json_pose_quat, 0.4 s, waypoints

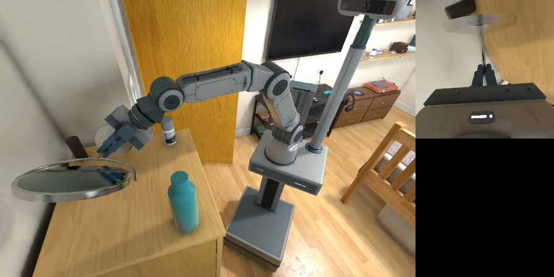R 700 -386 120, 65 -52 -55, -13 64 -75, 7. Camera 902 44 481, -66 -38 -64, -48 88 -2
{"arm": {"position": [0.700, -0.386, 0.120], "rotation": [0.294, -0.203, 0.858, -0.370], "gripper": 0.007}}

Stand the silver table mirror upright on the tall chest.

{"arm": {"position": [0.703, -0.376, 0.141], "rotation": [0.448, -0.036, 0.828, -0.336], "gripper": 0.000}}
